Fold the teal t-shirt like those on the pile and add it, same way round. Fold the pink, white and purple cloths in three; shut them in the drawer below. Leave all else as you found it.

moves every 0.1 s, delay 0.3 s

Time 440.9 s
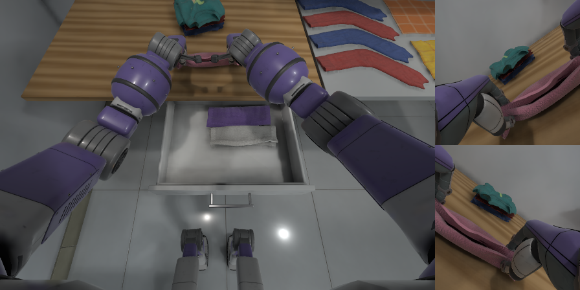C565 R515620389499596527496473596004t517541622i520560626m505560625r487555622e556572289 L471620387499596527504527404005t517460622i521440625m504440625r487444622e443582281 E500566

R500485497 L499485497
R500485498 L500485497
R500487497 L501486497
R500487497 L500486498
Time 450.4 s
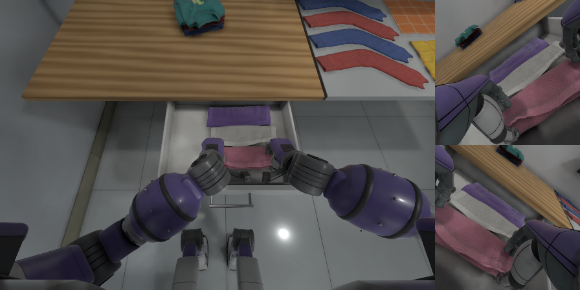C565 R546639296500600497501503600039t515520624i521574625m504574625r487575622e609575234 L501639297500600497499497400040t515480625i521426625m504425625r487425622e439602232 E500566

R497480502498500500500t501505500i500498500m500499500 L497479502m500501500
R497481502498500500500t500501500 L497481502498500500500i500501500
R496481501498500500500t501504500i500497500m500499500 L497482502498500500500
R496483501498500500500t500499500i500501500m500501500r500499500 L497483501498500501500t500499500m500499500r500501500
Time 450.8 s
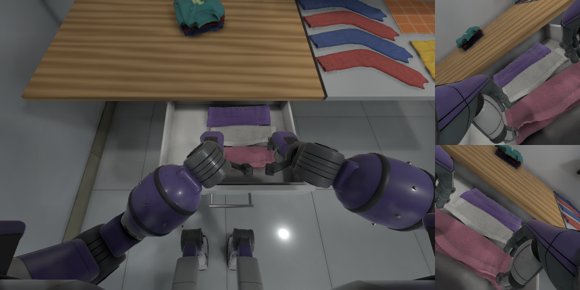C565 R545631297500600494501506600039t515520624i521574625m504574625r487574622e611572238 L501631298500600494499494400038t515480625i521427625m504426625r487426622e440603234 E500566

R497485501498500500500i500501500m500499500 L497485501498500501500m500501500
R498487501498500500500i500501500 L498487501m500501500
Ri500499500 L499492501
R499497500
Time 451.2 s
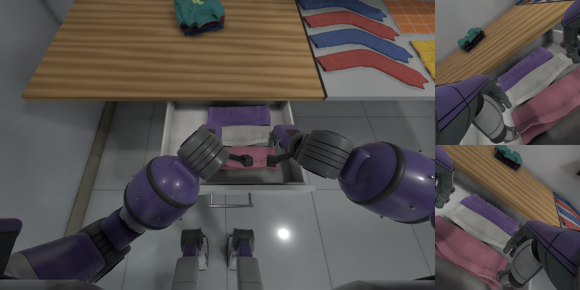C565 R544623297500600491501509600034t515523624i521572625m504573625r487574622e611572241 L499623298500600491499491400037t515480625i521428625m504427625r487427622e442603237 E500566

hold
hold
B499501500
B493505500
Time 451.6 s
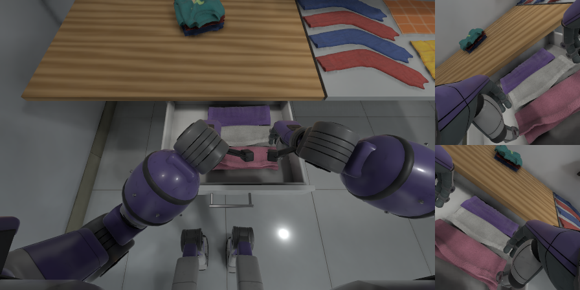C565 R543620297500599489501511599036t515522624i521572625m504572625r487573622e610572243 L499620298500599490499490401036t515479625i521428625m504428625r487427622e443602239 E500566

B481511500
B468518500
L498499497500500499500 B456525501
B449529501
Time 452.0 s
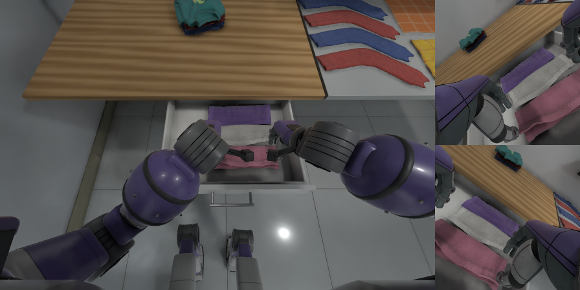C566 R543620297500599489501511599035t515522624i521572625m504572625r487573622e610572243 L498620298499599490499490401036t515479625i521428625m504428625r487427622e443602239 E500566

B449529501
B451528501
L501500500 B459524501
B470518500
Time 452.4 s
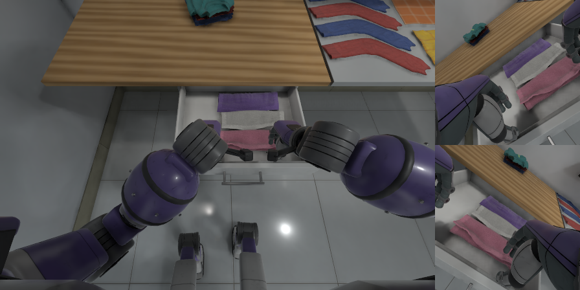C565 R543620298500599489501511599035t515522624i521572625m504572625r487573622e612572246 L499620298500599489499489401036t515479625i521428625m504428625r487427622e445602242 E500566

B482510500
hold
hold
hold
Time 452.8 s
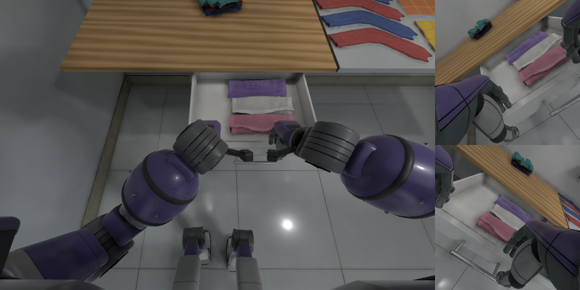C565 R543620298500599490502510599035t515522624i521572625m504572625r487573622e611572244 L499620298500599490499490401036t515479625i521428625m504428625r487427622e444603241 E500566

hold
hold
hold
hold
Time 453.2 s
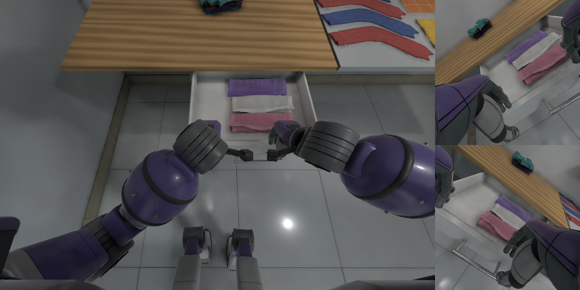C566 R543620297500599489501511599035t515522624i521572625m504572625r487573622e610572242 L499620298500599489499489401036t515479625i521428625m504428625r487427622e443602239 E500566

R499502496501500500500t500502500i500498500m500498500r500498500 L495498502t500501500i500499500m500499500r500499500
R498503490502500500500t500504500m500499500r500496500 L489496503501500500500t500502500i500498500m500498500r500498500
R497505487502500500500t500501500m500499500r500497500 L484495504502500500500
R497506486503500500500t500502500i500498500r500496500 L483495505502500500500t500502500i500498500m500498500r500498500
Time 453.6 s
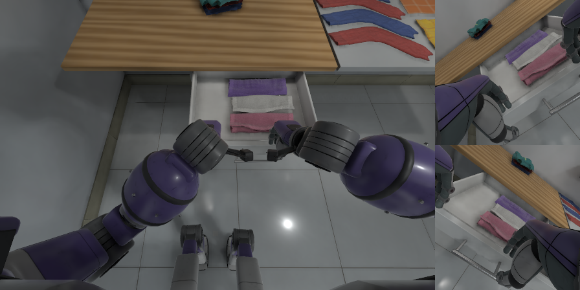C565 R543620297500599489502511599035t515522624i521572625m504572625r487573622e610572243 L499620298500599489499489401036t515479625i521428625m504428625r487427622e443602239 E500566

R496508486503500500500t501509498i500495499m500497499 L482494506502500500500
R496509485503500500500t500504500i500496500m500496500r500496500 L479493507502500500500t500502500i500498500m500498500r500498500
R495510486504500500500t500502500i500497500 L478492506502500500500
R494512487504500500500t499501501i500497501m500497501r500496500 L477492507503500500500t500502500i500498500m500498500r500498500
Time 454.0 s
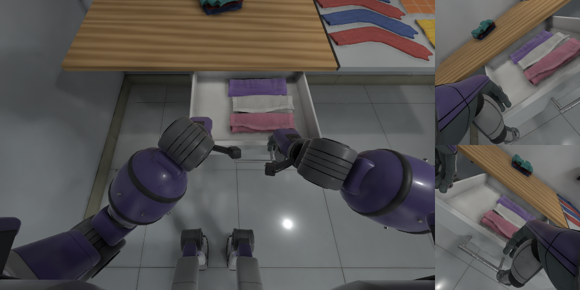C565 R542622292500600493501507600030t515525624i521569625m504571625r487568622e611572239 L492618300500600492499492400041t515481625i521425625m504425625r487425622e439602239 E500566

R494514490505500500500i500496500m500496500 L475492508503500500500
R494515493507500500500t500503500i500495500m500495500r500496500 L475492508503500500500t500502500i500498500m500498500r501498500
R493518494510500500500t500504500m500495500 L474492508
R491521494511500500500t500502500i500499500m499500500r500496500 L474491508503500501500t500502500i500498500m500498500r500498500e477491500
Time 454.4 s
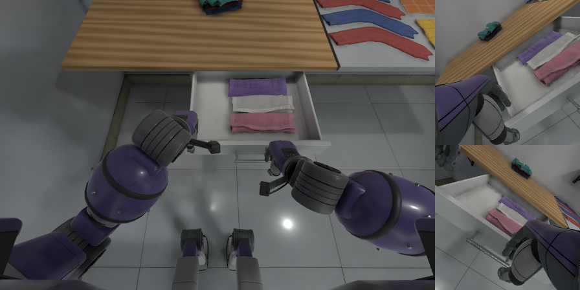C565 R540627287500600499502501600021t515529624i521564626m504566625r487564622e610575234 L483614303501600496499496400045t515483625i521423625m504423625r487423622e432600238 E500566

R491523494512500500500t501509497i500495498m500499499 L473491508503500501500
R492523496512500500500t500503500i500495500m500495500r500495500e490510486 L474491508503500500500t501502500i500498500m500498500r500498500
R493522496512500500500t500502501i500497501m500496501r500494500e490510488 L474491507502500500500
R494520497512500500500i500498501m500496501r500494500e489510489 L475492507503500500500t500502500i500498500m500498500r500498500
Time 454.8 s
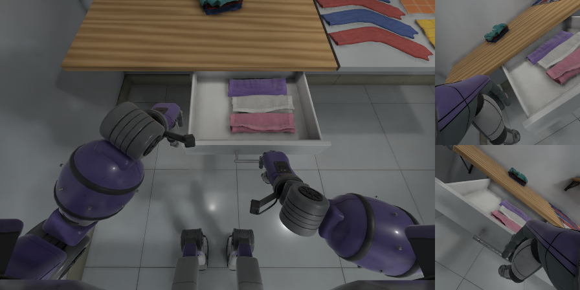C565 R536634285500599513502487599013t515533624i521560625m504562625r487560622e607579227 L472611307500600499499499400049t514485625i521421625m504421625r488421622e423597238 E500566

R495518498511500500500t500503500i500495500m500495500r500495499 L475492508
R496515500510500500500t500505500i500494500m500494500 L476492508503500500500t500502500i500498500m500498500r500498500
R497514502509500500500t500505500m500494500r500499500 L478493507
R497513503509500500500t500504500 L479493506502500500500t500502500i500498500m500498500r500498500
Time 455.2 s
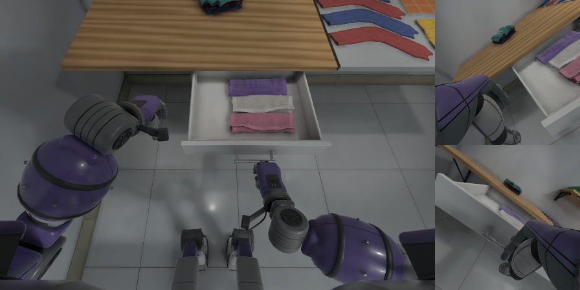C565 R534643284501596529501471596005t515536625i521556626m504557626r487553622e602583222 L461607310500600503499503400053t515487625i521419625m504419625r488419622e415593236 E500566

R497511504508500500500t500506498i500495498m500497499 L480493506502500500500
R498509504507500500500t501509496i500493497m500497498 L481494506502500500500t500503500i500498500m500498500r500498500
R498507505507500500500t501510496 L484495505502500500500
R499506504506500500500t500504499i499497499m500499500 L487496504
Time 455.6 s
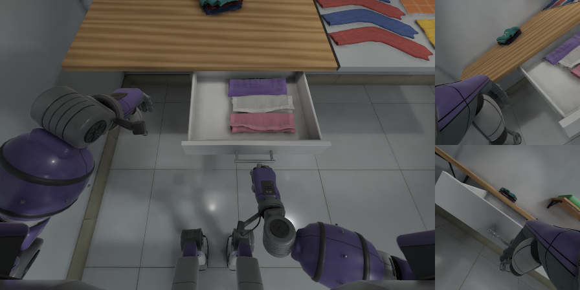C565 R532649285501591542501458591000t515541625i521552626m504551626r487551622e598586219 L452604313500600506498506400056t515489625i521417625m504417625r488417622e408589234 E500566

L493498502501500501500
R500501501 L497499501
hold
hold
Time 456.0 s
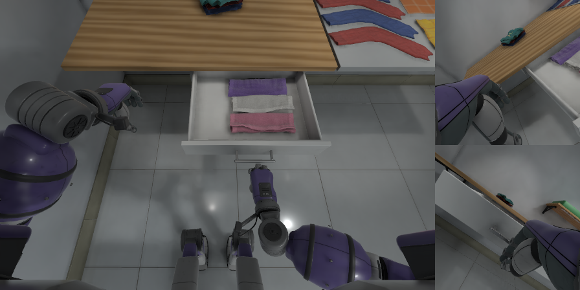C565 R532651287501587550501450587000t515542624i521552626m504550625r487551622e595589218 L446602315501600508498508400060t515491625i521416625m504416625r488415622e404586232 E500566

hold
Rt501503499
Ri500497499
L501500501
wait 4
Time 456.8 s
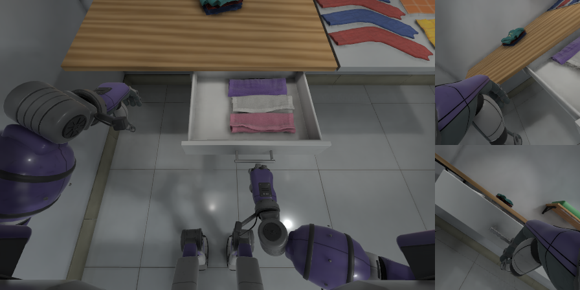C565 R532651288501587550501450587000t515542624i521552626m504549625r487551622e595589218 L446602316500600509498509400060t515491625i521416625m504416625r488415622e403586232 E500566

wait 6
Rt501504499i500496499
hold
hold
Rt500503499i499497499
Rt500502499i499498499m501500500
hold
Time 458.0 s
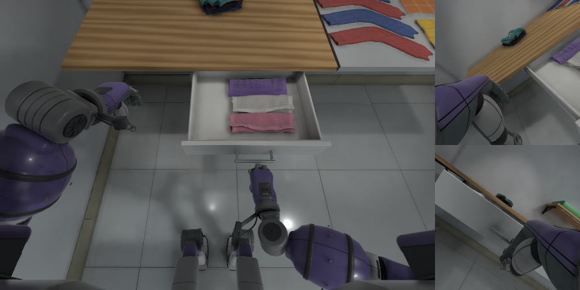C565 R532651288501587550501450587000t515542624i522551626m504549625r487551622e595589218 L446602316500600509498509400060t515491625i521416625m504416625r488415622e403586232 E500566

hold
Rt501505498
hold
hold
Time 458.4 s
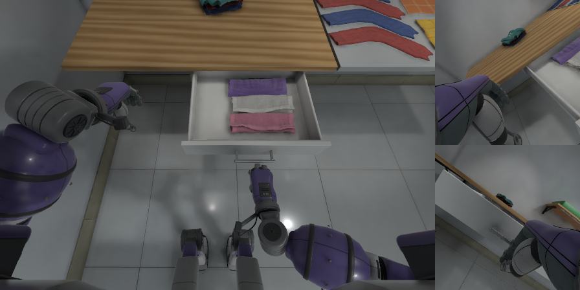C565 R532651288501587550501450587000t514540624i521549625m505549625r487551622e595589218 L446602316500600509498509400060t515491625i521416625m504416625r488415622e403586232 E500566

R500501502
R500500506i501500500
R500500509
R500500511
R500500512t500504499
R500500513
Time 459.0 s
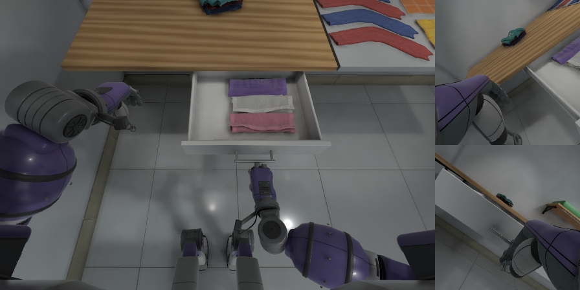C565 R532652289501587550501450587000t514540624i521549625m505550625r487551622e594589219 L446602316500600509498509400060t515491625i521416625m504416625r488415622e403586232 E500566

R500500517i500501500
R500501521t500504498
R501501522e499502514
R501501522e499501514 L500501501
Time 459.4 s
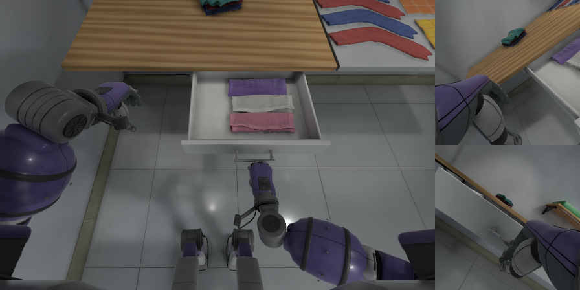C565 R531651293501586550501450586000t515539625i522549625m505544623r487551622e594590221 L446602316500600509498509400060t515491625i521416625m504416625r488415622e403586233 E500566

R501501522t500506498i500501500m499505501e498501513
R501501524m499506502e497502513
R501501524m499506502
R502501525
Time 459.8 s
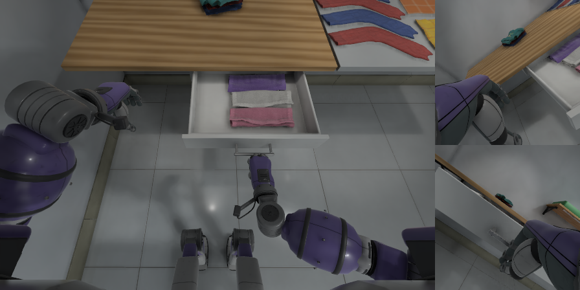C565 R532651299501586551501449586000t515538624i521548625m505544623r487550622e593590224 L446602316500600509498509400060t515491625i521416625m504416625r488415622e403586233 E500566

R502501525i500502500
R502501526
R502501526
R502501526
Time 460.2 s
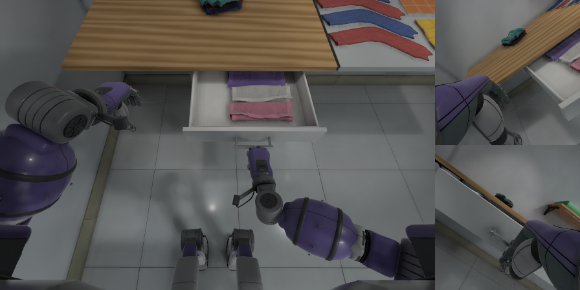C565 R531651306501586551501449586000t515538624i521548625m504543623r488550622e592591228 L446602316500600509498509400060t515491625i521416625m504416625r488415622e403586233 E500566

R502501526t501506498
R502501527e497500517
R502501527e497499518
R502501527
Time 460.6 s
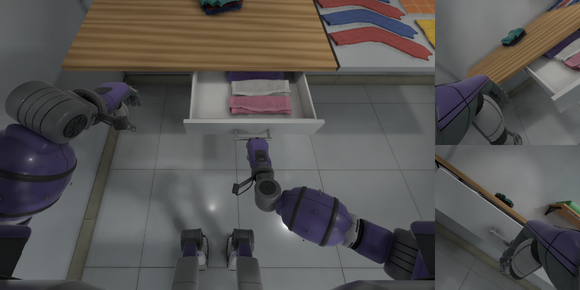C565 R531651314501586551501449586000t515538624i521548625m504543623r488550622e590592232 L446602316500600509498509400060t515491625i521416625m504416625r488415622e403586233 E500566

R502501527t500505498
R503501527
R503501527
R503501527m499507503
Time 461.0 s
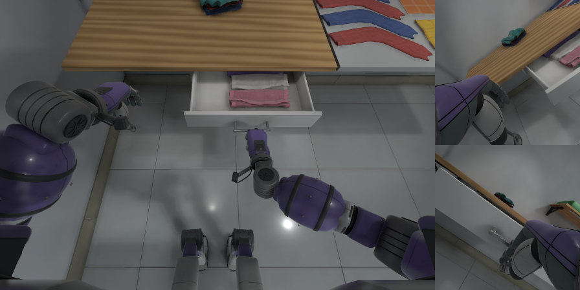C565 R532652323501586551501449586000t515538624i521548625m504543622r488550621e588593237 L446602316500600509498509400060t515491625i521416625m504416625r488415622e403586233 E500566

R502501527
R502501527
R503501527e495498519
R503501526i501502500
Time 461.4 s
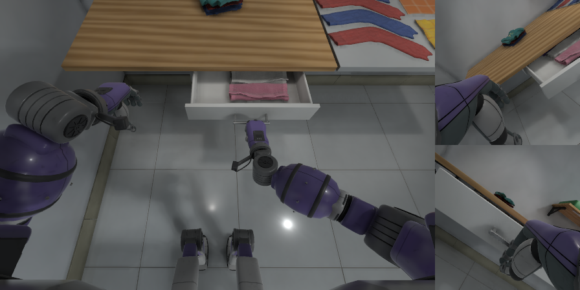C565 R532652331501586551501449586000t515538624i521548625m504543622r488550621e586593242 L446602316500600509498509400060t515491625i521416625m504416625r488415622e403586233 E500566

R503501526
R503501527
R503501527
R503501525
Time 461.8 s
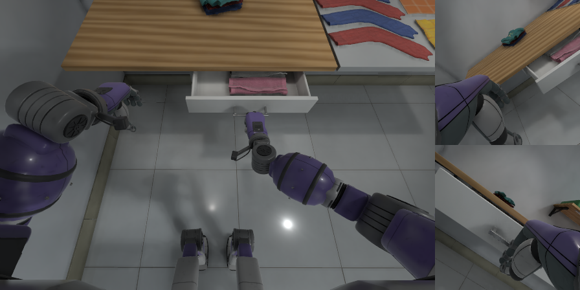C565 R532651339501586551501449586000t515538624i521548625m504543623r488550621e584593247 L446602316500600509498509400060t515491625i521416625m504416625r488415622e403586233 E500566

R503501525
R503501524
R503501524
R503501523e493495517
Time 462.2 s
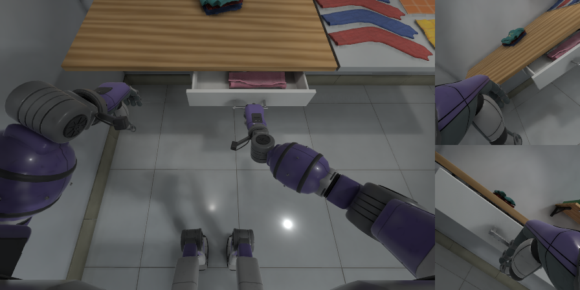C565 R532651348501586551501449586000t515538624i522547625m504543623r488550621e581593252 L446602316500600509498509400060t515491625i521416625m504416625r488415622e403586233 E500566

R503501523e493494517
R503501523e492495516
R503501521e492496514
R503501520
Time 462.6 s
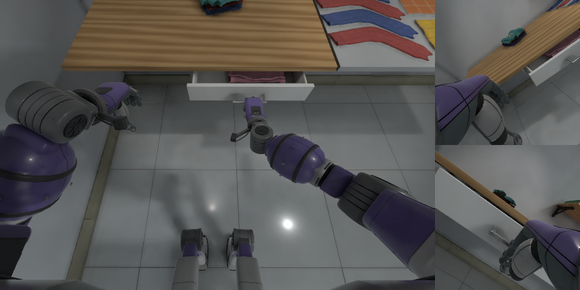C565 R532651355501586551501449586000t515538624i522547625m504543622r488550621e577592257 L446602316500600509498509400060t515491625i521416625m504416625r488415622e403586233 E500566

R503501520t501505499
R503501520
R503501519
R503501517
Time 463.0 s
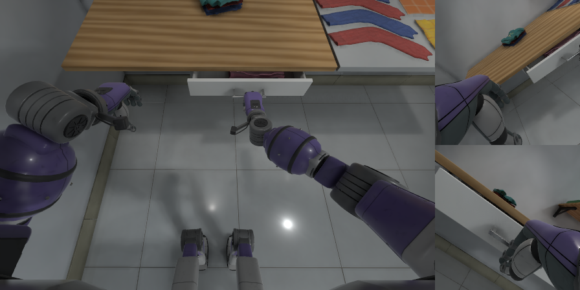C565 R532652361501586551501449586000t515538624i522547625m504543622r488550621e574591262 L446602316500600509498509400060t515491625i521416625m504416625r488415622e403586233 E500566

R503501516
R503501515
R503501513
hold
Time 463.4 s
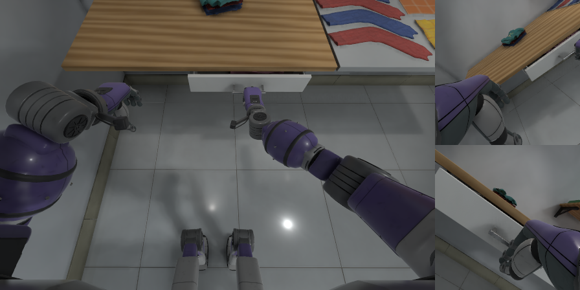C565 R532652367501586551501449586000t515538624i522548625m504543623r488550621e571590266 L446602316500600509498509400060t515491625i521416625m504416625r488415622e403586233 E500566

Ri500503500
hold
hold
R503501506
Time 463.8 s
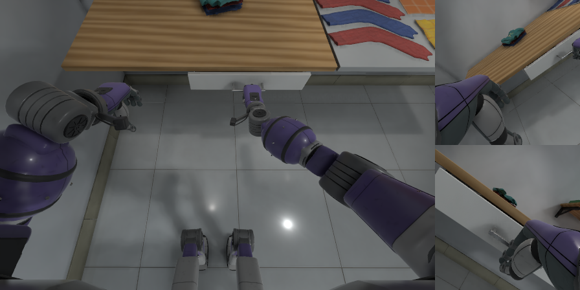C565 R532652369501586551501449586000t515538624i521548625m504543623r488550621e569590267 L446602316500600509498509400060t515491625i521416625m504416625r488415622e403586233 E500566

R503501508
R503501510
R503501510
R503501511
R502501511
R502501511
R502501511
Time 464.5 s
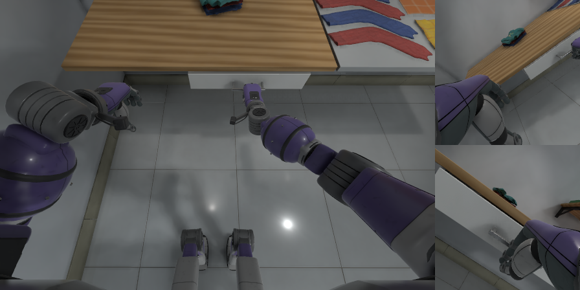C565 R532652370501586551501449586000t515538624i521548625m504543622r488550621e568589268 L446602316500600509498509400060t515491625i521416625m504416625r488415622e403586233 E500566

R502501512
R502501511
R502501510
R502501509
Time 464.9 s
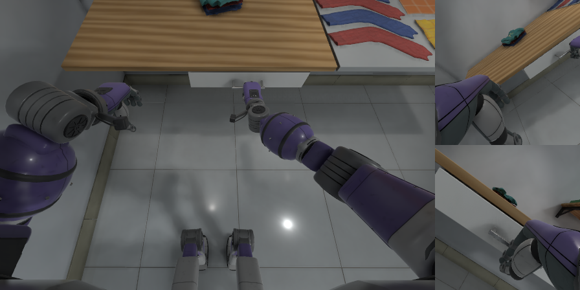C565 R532652373501586551501449586000t515538624i521548625m504543622r488550621e566589270 L446602316500600509498509400060t515491625i521416625m504416625r488415622e403586233 E500566

R502501508
hold
Rm499508503
hold
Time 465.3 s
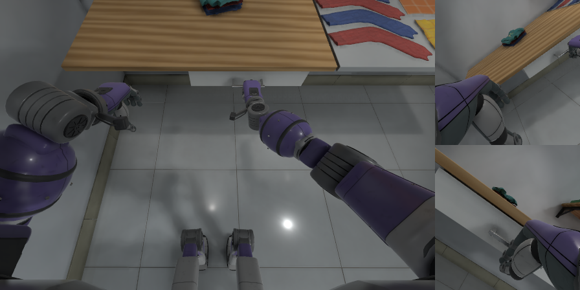C565 R532651375501586551501449586000t515538624i521548625m504543622r488550621e564588272 L446602316500600509498509400060t515491625i521416625m504416625r488415622e403586233 E500566

Lt500501500i500499500m500499500r500499500
R502501504 Lm500498500r500498500
R502501498 Li500499500m500499500
R502501492t500504498 Lt500502500i500498500m500498500r500498500
R502500486498500500500e515501493 Lm500499500
R501500481 Lt500503500i500497500m500497500r500497500
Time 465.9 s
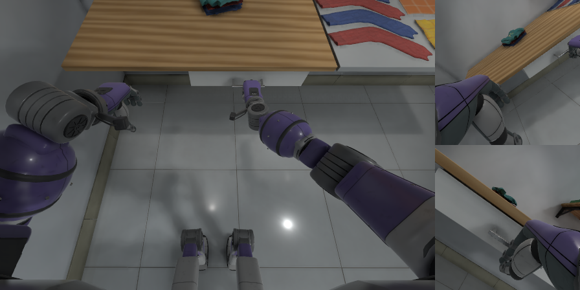C565 R532651374501586551502449586000t515538624i521548625m504543622r488550621e565588271 L446602316500600509498509400062t515492625i521415625m504414625r488414622e403586232 E500566

R501499479498500500500 Lt500501500i500499500m500499500r500499500
R501499478 Lt500504500i500497500m500496500r500497500
R501498478498499500500 Lt500502500i500499500m500499500r500499500
R501497477m500499500 Lt500504500i500496500m500496500r500496500
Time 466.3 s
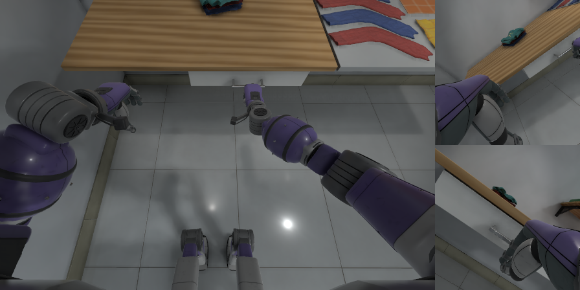C565 R533651368501587550502450587000t514538623i521548625m503550625r487551622e570589268 L446602316500600509498509400067t515494625i521412625m504412625r487412622e403586232 E500566

R501497477499500500500i501504501 Lt500502500i500498500m500498500r500498500
R502497477498500500500t501502500i501507502m500501500r500501500e516499488 Lt500504500i500496500m500496500r500496500
R502496478497500500500t501500500i501509502m500503500r500502500e517497490 Lt500502500i500498500m500498500r500498500
R505494478496500500500t501493501i500510501m500509501r500508500e519495490 Lt500503500i500496500m500497500r500497500
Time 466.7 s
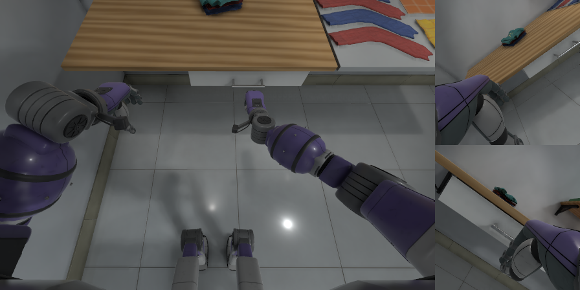C565 R533650358501588548501452588000t514538623i521548625m503550625r487551622e576590261 L446602316500600509498509400073t515497625i521409625m504409625r487409622e403586232 E500566

R506492478495500500500t500489501i500512500m500509500 Li500498500
R509489478495500500500t500494501i500507499r500507500 Lt500503500i500497500m500497500r500497500
R511488479495500500500t500496500i500506499m500505500r500505500
R514486481494500500500t500497500i500504499m500506500r500506500 Lt500503500i500497500m500497500r500497500
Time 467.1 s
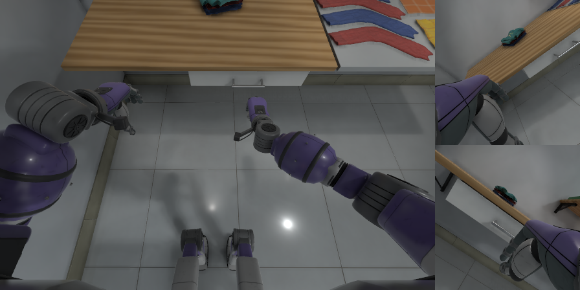C565 R535648349501590544501456590005t515535624i522556627m503555625r487556622e583589256 L446602316500600509498509400080t515501625i521406626m504406625r487405622e403586232 E500566

R516485481494500500500t500495500i499506500m500507500r500506500
R518482482495500500500m501506500r500506500 Lt500503500i500497500m500497500r500497500
R519481483495500500500t500495500i500505500m501505500r500505500 Lt500501500i500499500
R519481484495500500500t500495500i500505500m500505500r500505500e525478495 Lt500503499i500497500m500497500r500497500
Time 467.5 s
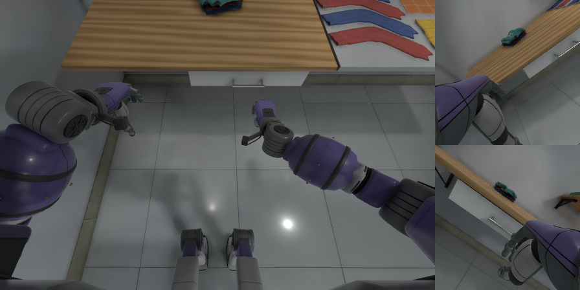C565 R539643340501593536501464593020t515529624i522564625m503563625r487564622e592586252 L446602316500600509498509400087t515504625i521402626m504403625r487402622e403586232 E500566

R520481485495500500500t500495500i500505500m500506500r500506500 Lt500501500i500499500
R520480486496500500500t500496500i500504500r500505500 Lt501503499i500498499m500497500r500497500
R520480487496500500500t500496500i500504500m500505500r500505500 Lt501501500i499500500m500499500r500499499
R519481488496500500500t500495500i500505500m500504500r500505500 Lt500503499i500497499m500497500r500497499
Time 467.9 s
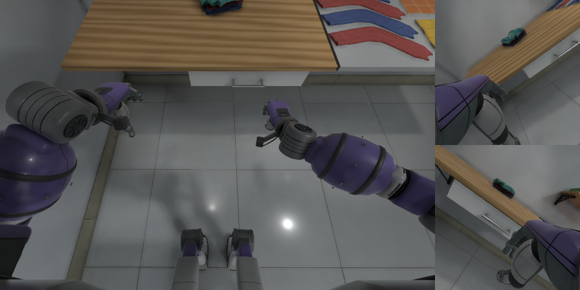C565 R547635332501595530501470595033t515523624i521571625m504570625r487571622e603578249 L446602316500600509498509400093t514507624i521398625m504400625r487399622e403586232 E500566

R518483490496500500500i500505500m500505500r500505500 Lt499500500i500499500m501500500r500499500
R517484492497500500500t500495500i500504500m500504500r500504500 Lt500503499i500497499m500496500r500496500
R515485493497500500500t500491500i500508500m500508500r500508500 Lm500497500
R510490495t500486500i500513500m500512500r500512500
